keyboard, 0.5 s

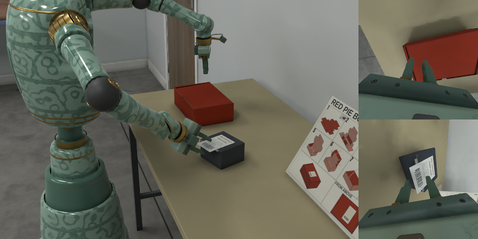R 68 772 1419, 66 61 45, 49 -79 35, 39. L 102 693 1979, 6 100 3, -12 3 -99, 22. Base. Camera 1638, -1 43 90, 100 2 0

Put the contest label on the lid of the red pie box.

R> d1 x39 B 0 0 -0.1
